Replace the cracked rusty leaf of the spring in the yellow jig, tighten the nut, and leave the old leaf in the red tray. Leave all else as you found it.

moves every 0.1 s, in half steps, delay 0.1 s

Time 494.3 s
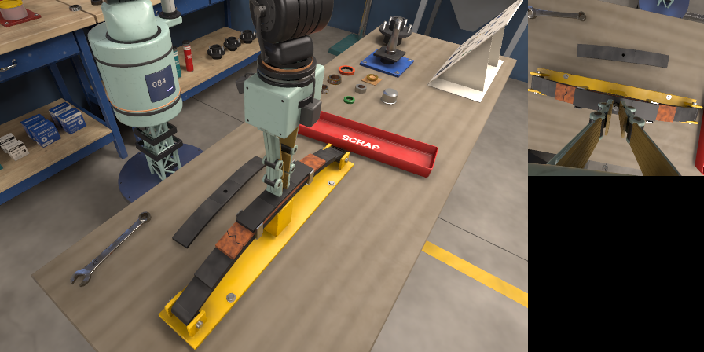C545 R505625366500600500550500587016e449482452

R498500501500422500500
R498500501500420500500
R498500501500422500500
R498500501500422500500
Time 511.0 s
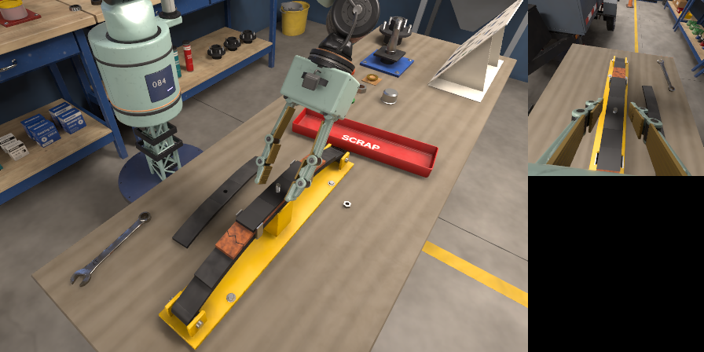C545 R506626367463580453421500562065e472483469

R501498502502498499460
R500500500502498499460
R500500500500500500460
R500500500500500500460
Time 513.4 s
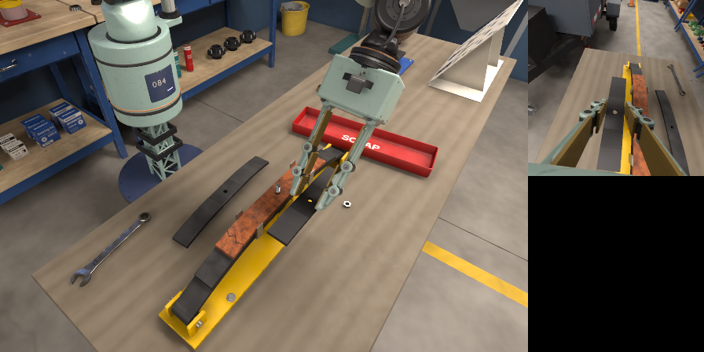C545 R522622354462581454422499562044e478494464

R526590480
R524590481
R523586484
R519572488
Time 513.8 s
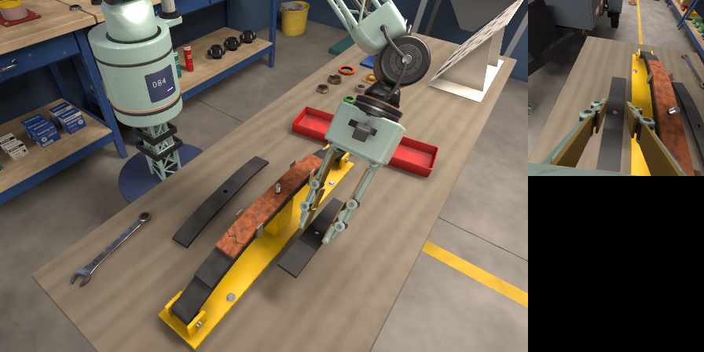C545 R527643350462580454422499562044e485511458

R511558495
R504538500
R501524502
R499508503
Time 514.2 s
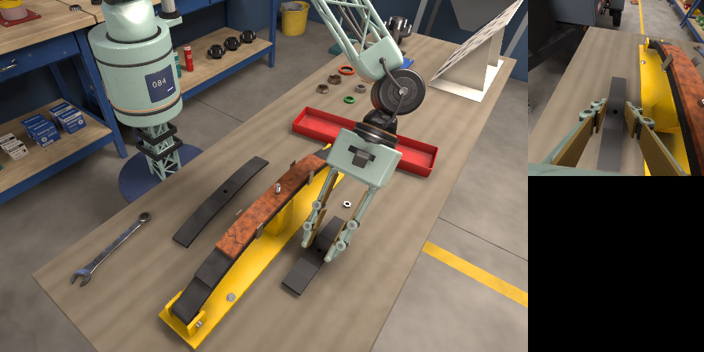C545 R529654348463580453421500562044e489521455

hold
hold
R500502500500500500516
hold
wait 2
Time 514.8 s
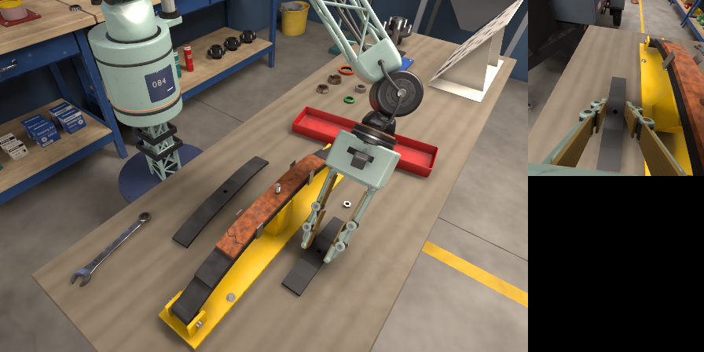C545 R529655348463580453421500561044e489521455

hold
hold
R500494500
R500484500
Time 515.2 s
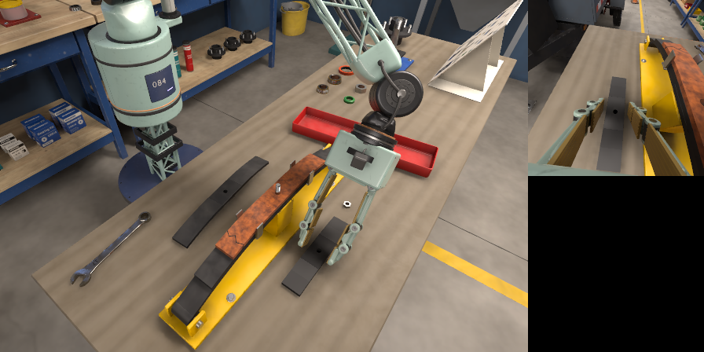C545 R529655348463580453421500561060e489521455

R496460505502500499500
R489430510504500498500
R480404514504500495500
R472398521507502496500
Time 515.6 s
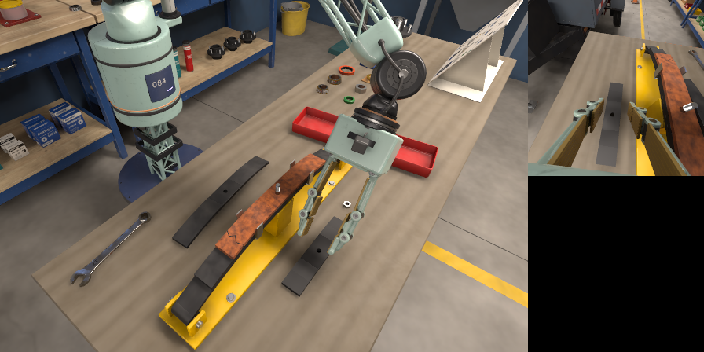C545 R528647349464581453421500561060e486514457

R469396523507502496500
R469394523507502496500
R464404527508502498500
R459426530508502498500
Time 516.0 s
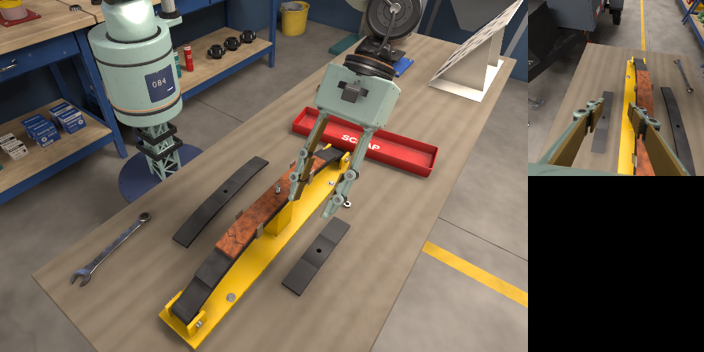C545 R521621355468584456421501561060e476494463

R449460537506502499500
R438498545506502499500
R445536542506502499500
R461558529506502499500
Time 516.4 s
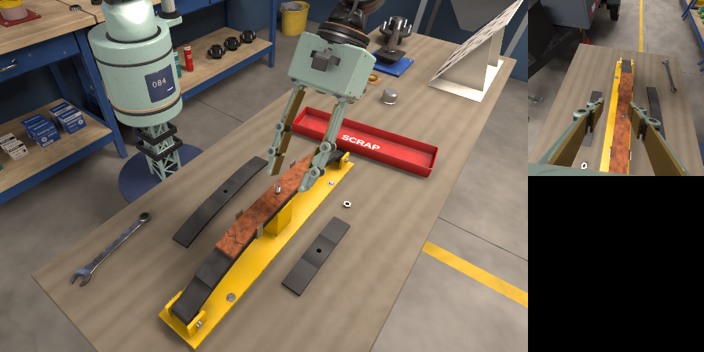C545 R509615364470586459421501561060e467479469

R480564517504502500500
R492556506
R498536501
hold
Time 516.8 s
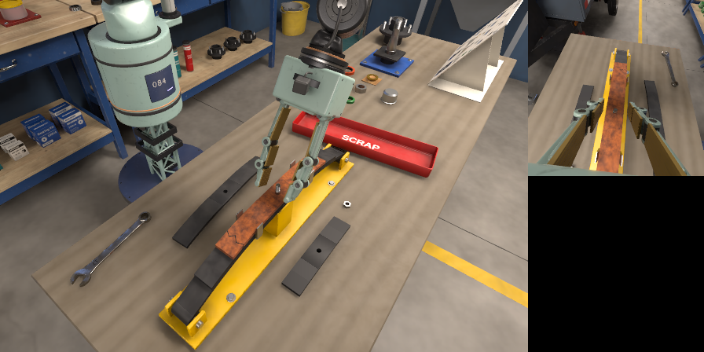C545 R505628367470587461421500561060e466480467

hold
R501500502
R500502500500500500460
R500500500500500500460
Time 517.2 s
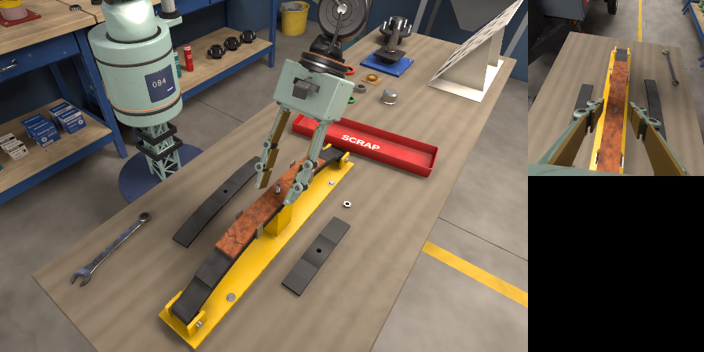C545 R505629367469587461421500562060e467482466

R500500500500500500460
R500500500500500500460
R500500500500500500460
R500500500500500500490
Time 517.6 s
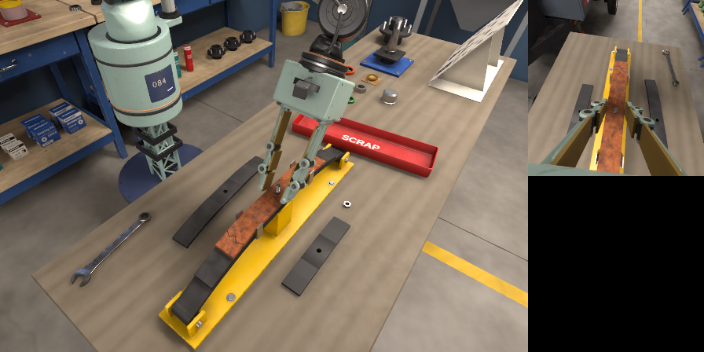C545 R505629367469587461421500562044e467482466

R500500500500500500490
R500500500500500500490
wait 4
R500484500
R500466500
R501450502
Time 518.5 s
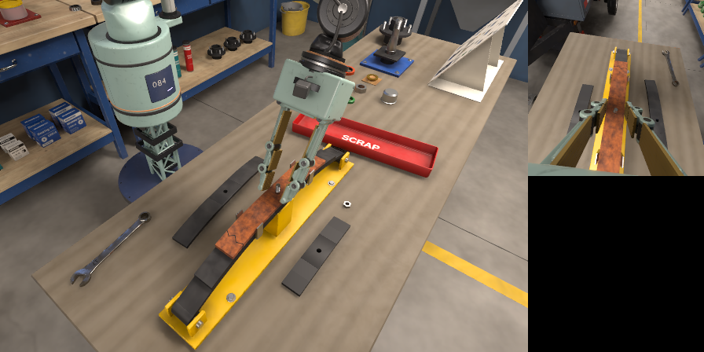C545 R505627366469587461421500562044e467481466

R502440504499498498500
R511444512496488497500
R522452525493478495500
R535466543493470499500
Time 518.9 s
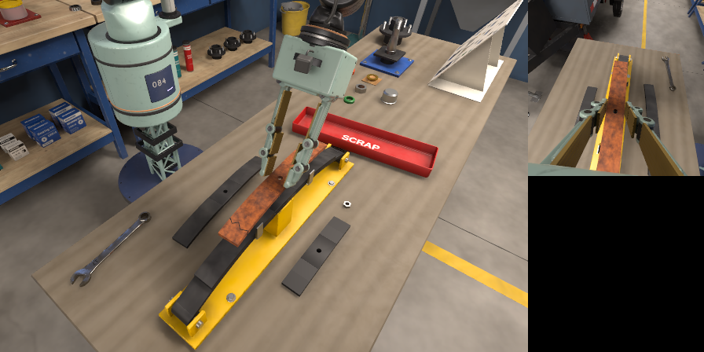C545 R506618367472587459419502558044e463475471

R545474553499466503500
R552482559502466504500
R551486560502466504500
R553488560501464502500
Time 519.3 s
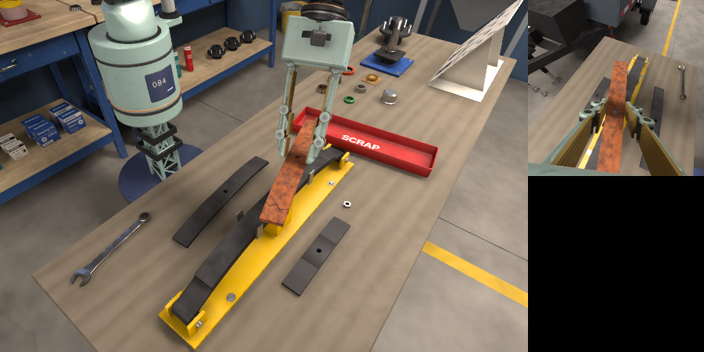C545 R515613378485585450406503535044e461465482

R551490560501464502500
R551492560502466504500
R551494560502466504500
R551498561502466504500
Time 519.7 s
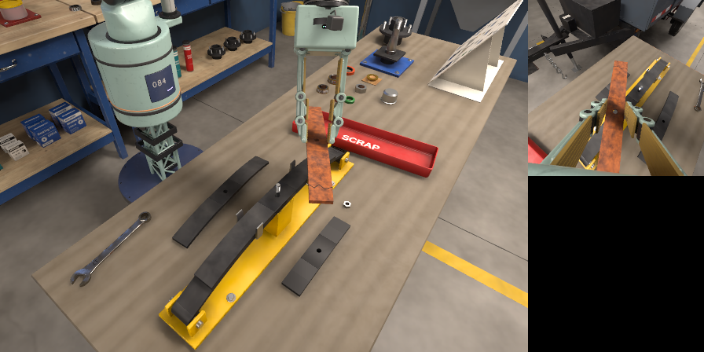C545 R528612393500584446400501503044e461460491

R551500560501466502500
R551502560503464501500
R548506559503466501500
R548512554501466502500
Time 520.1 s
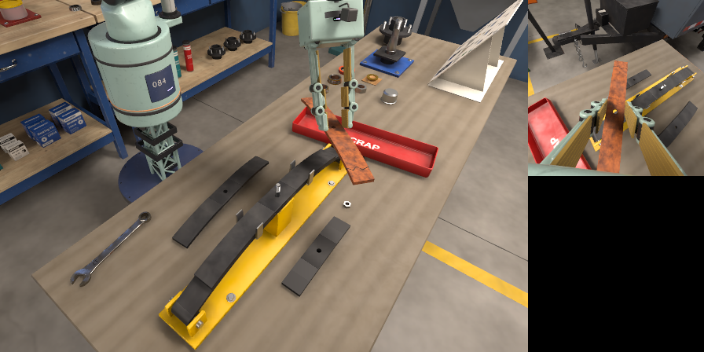C545 R540613406513585448403500475044e462457497

R547518557502466504500
R547522557502466504500
R546526555503468501500
R545530553503468501500
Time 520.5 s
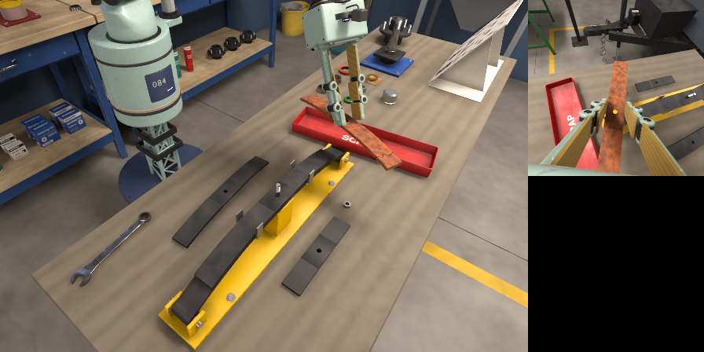C545 R549617417524585453412498453044e464457501

R545532553503466501500
R543532554503466501500
R542532552503468501500
R542534552503468501500
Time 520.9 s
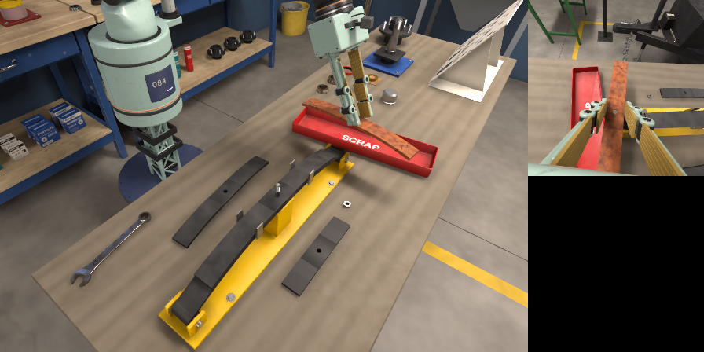C545 R561626430535586463430498429044e468460501

R544536552502468499500
R542534552502470499500
R538534548502472499500
R526534534503480501500
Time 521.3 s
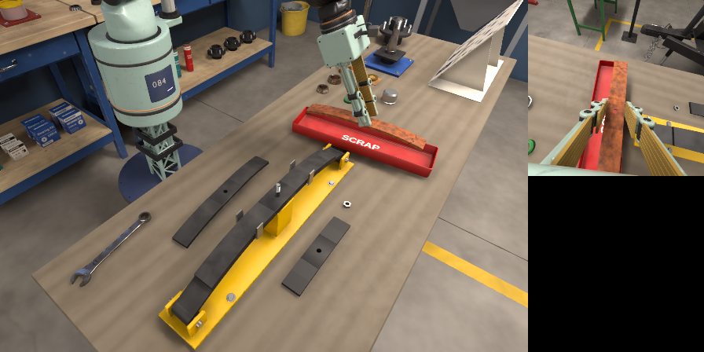C545 R571634442543586474450499414044e474465500

R512536519503490501500
R507516505
R495506503
hold
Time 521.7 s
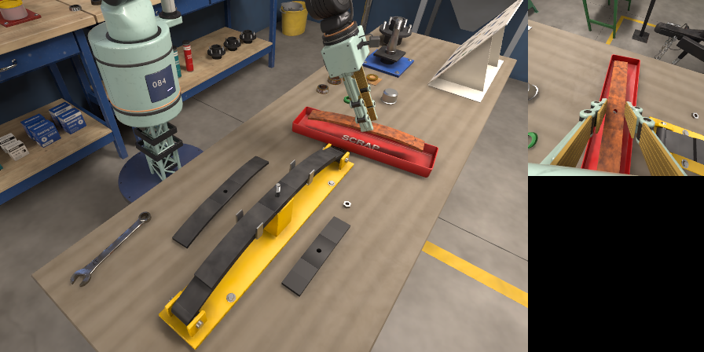C545 R574640445545587478456500410044e479470498

R490504503501500502500
hold
hold
hold
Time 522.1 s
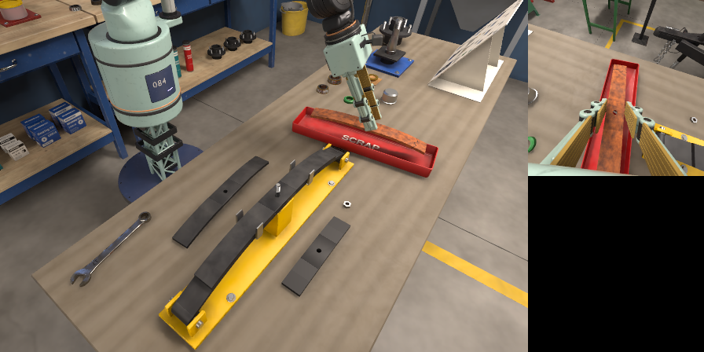C545 R575640445546586478457500410044e479470498

R568422457494500483500
R402600563511498521490
R503512501501498502490
R470530515503500505490
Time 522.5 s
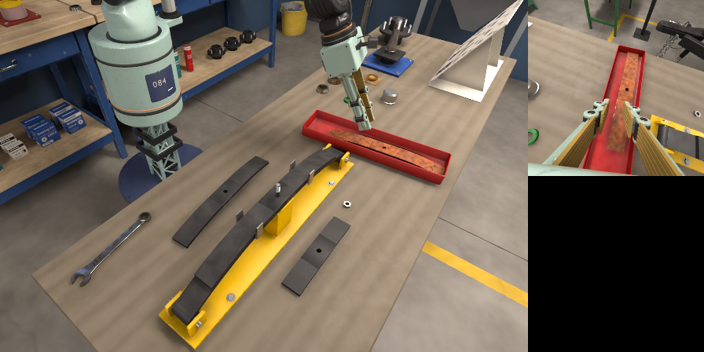C545 R572643448543588479457499410034e479469499

R501498497500502500490
R496516502501500502476
hold
R497504499
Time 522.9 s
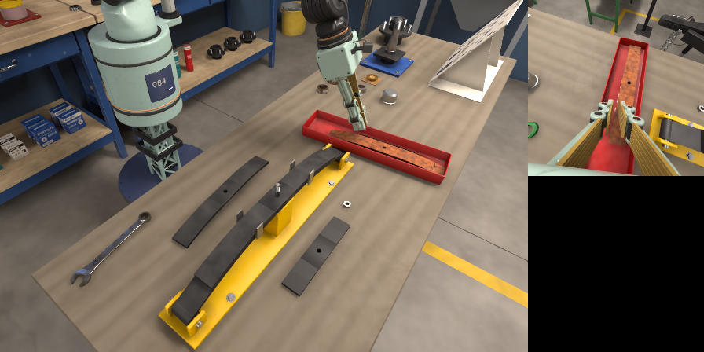C545 R569646450541589480458499409015e480471498

R497500499500502500530
R487494493500506500500
R474486484501514502534
R456476475501522502500
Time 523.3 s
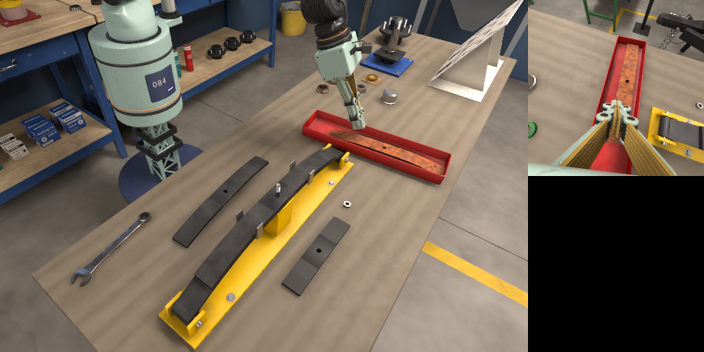C545 R568646449540589480456499410000e480471498

R445474467501528502531
R438474462501532502500
R434476462499534503506
R434480462499536503500
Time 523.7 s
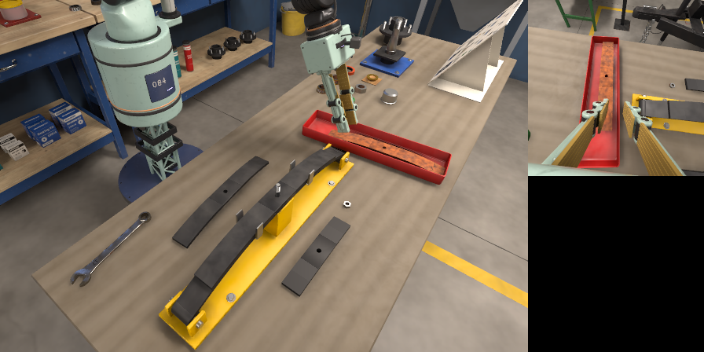C545 R555640441534590472436500423040e474465498

R431484461499536503503
R429486458497536504500
R430490459497536504503
R430492459497536504500
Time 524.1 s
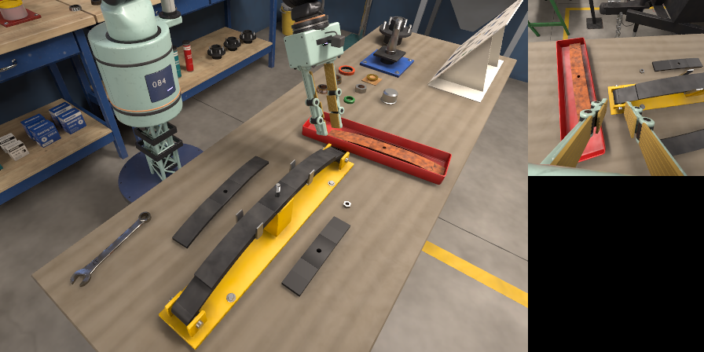C545 R540636432526590464418500442046e467460498

R429496458497536504504
R429500458497538504500
R429500458497538504503
R428500456496536505500
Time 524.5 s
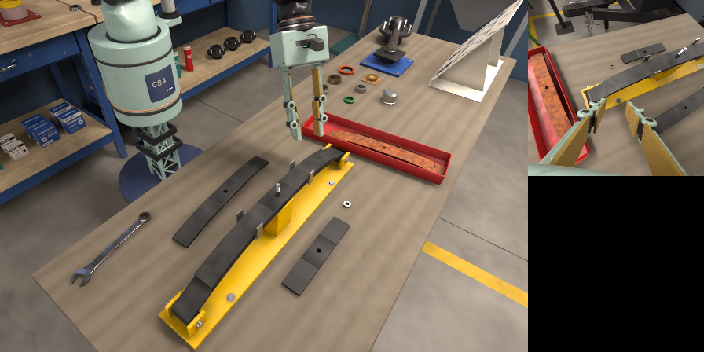C545 R525635422514590458406499467053e463459496

R426500457496536505504
R429500458495538503500
R428500456495538503503
R429502458493538504500
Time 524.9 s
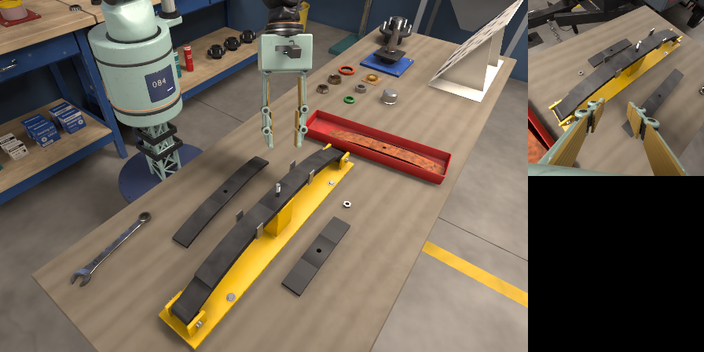C545 R511634414503589454400499490057e460459492

R429504458492538502504
R429508458492538502500
R429510458493536504503
R431516457491536505500
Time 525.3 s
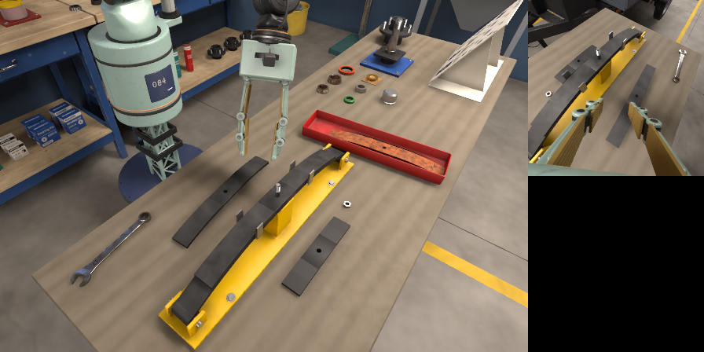C545 R495635404490587452402499518064e458461486

R432518458491536505503
R435522461491536505500
R436528463491534505500
R452532473493524504500
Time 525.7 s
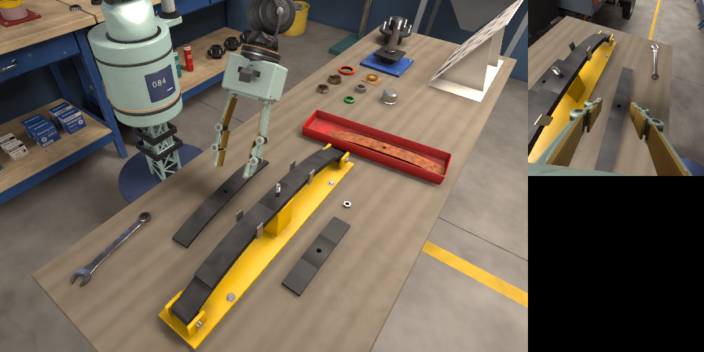C545 R479640394474584452412499547069e458466478

R471534483496514505500
R489524492497508504500
hold
R498500501
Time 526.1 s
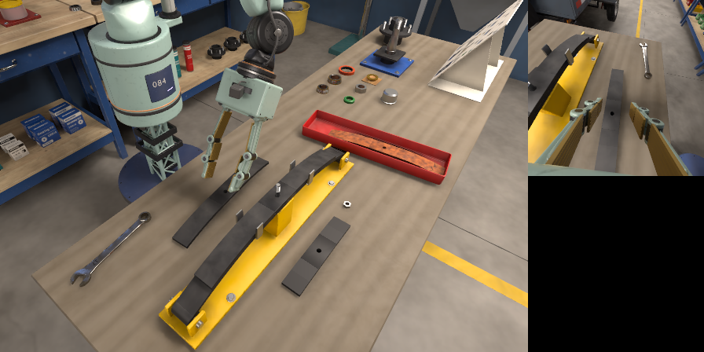C545 R473645390468583454417499556069e461472472

hold
hold
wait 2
R507514496500498500500
R512526494
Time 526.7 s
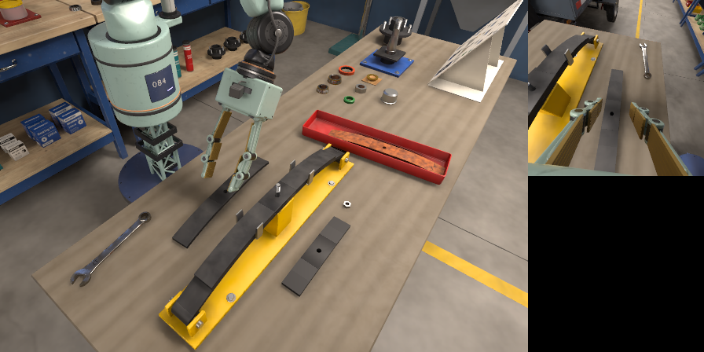C545 R473645391468582453417499556069e461472472

R509534495
R502532499
R500520500
hold
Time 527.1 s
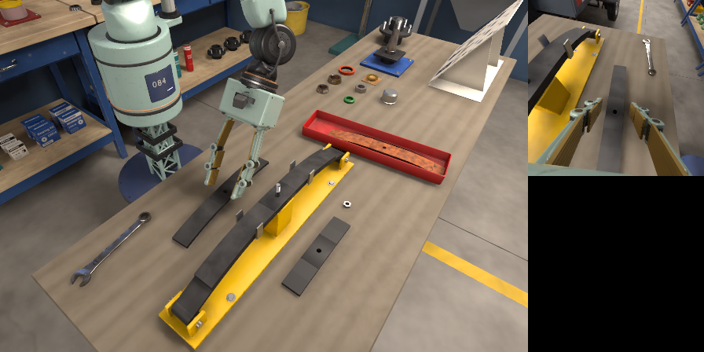C545 R475651390468582453417499555069e464477469

hold
R502500499499500498460
R500500500499500498460
R500500500500500500460
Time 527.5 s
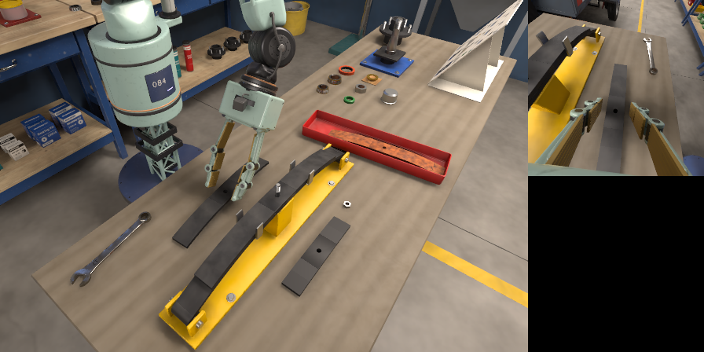C545 R475653390468582453416499555069e465478468

R500500500500500500460
R500500500500500500460
R500500500500500500490
R500500500500500500490
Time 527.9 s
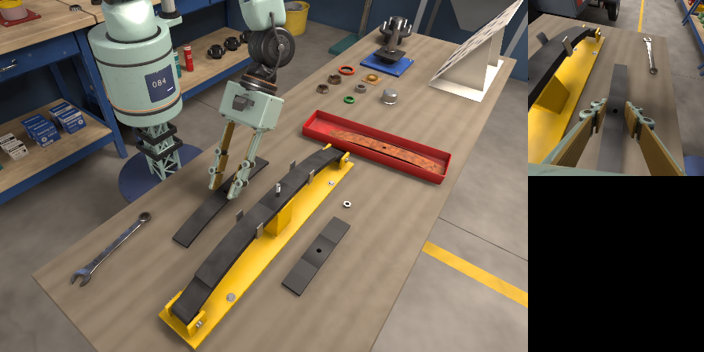C545 R475653390468582453417500555044e465478468

R500500500500500500490
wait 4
R500490500
R502476499
R506448495
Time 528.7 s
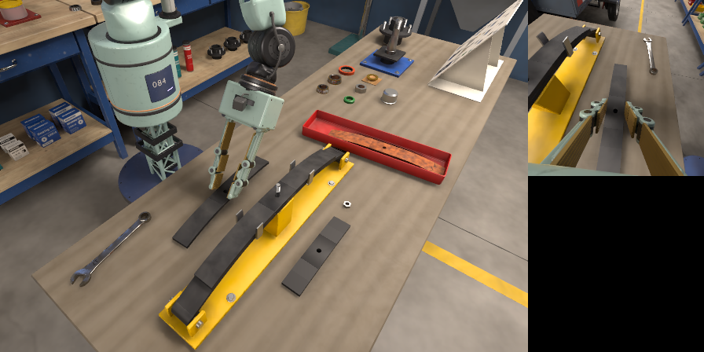C545 R475652390468582453416500555044e464477468

R517424489500502500500
R528406484500504500500
R535402476498504501500
R538404474496502500500
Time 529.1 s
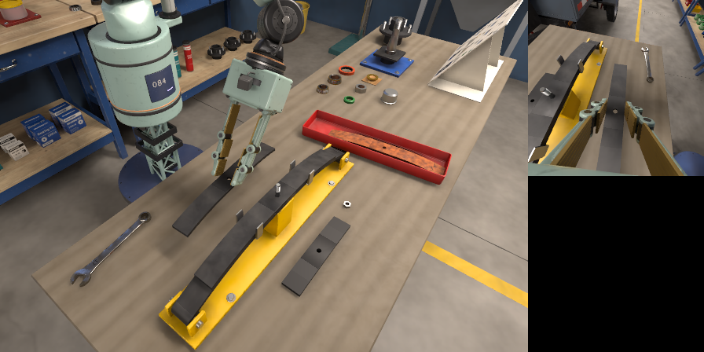C545 R479636387467583455418498557044e460470473

R539406471496502500500
R539410471496502500500
R544422467496502500500
R555448458496502500500
